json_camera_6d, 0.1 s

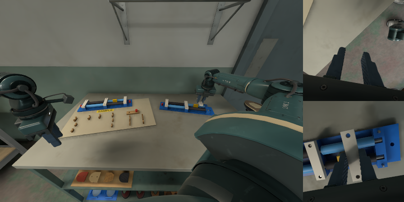R 347 -1 719, 3 70 72, 99 9 -13, 21. L -338 135 363, -1 83 56, 51 48 -71, 30. Base. Head -40 34. Camera 1286, 0 -83 -56
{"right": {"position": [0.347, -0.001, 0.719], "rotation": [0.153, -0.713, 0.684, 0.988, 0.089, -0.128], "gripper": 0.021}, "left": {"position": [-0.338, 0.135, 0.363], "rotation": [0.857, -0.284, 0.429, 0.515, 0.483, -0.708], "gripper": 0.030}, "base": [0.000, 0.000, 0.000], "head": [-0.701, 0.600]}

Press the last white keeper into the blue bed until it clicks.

{"right": {"position": [0.375, 0.003, 0.721], "rotation": [0.174, -0.713, 0.679, 0.984, 0.100, -0.148], "gripper": 0.000}, "left": {"position": [-0.338, 0.135, 0.363], "rotation": [0.857, -0.284, 0.430, 0.515, 0.483, -0.708], "gripper": 0.030}, "base": [0.000, 0.000, 0.000], "head": [-0.700, 0.600]}
